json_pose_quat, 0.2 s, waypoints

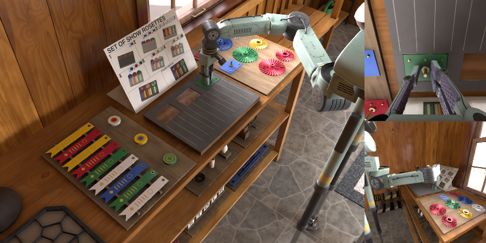R 751 55 43, 0 0 -100, 2 100 0, 28. Base. Camera -20 1128 1132, 45 -52 -72, -76 -65 0
{"arm": {"position": [0.751, 0.055, 0.043], "rotation": [0.001, 0.008, 1.000, 0.002], "gripper": 0.028}, "base": [0.000, 0.000, 0.000]}

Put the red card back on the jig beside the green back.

{"arm": {"position": [0.753, 0.051, 0.072], "rotation": [0.001, 0.008, 1.000, 0.001]}}
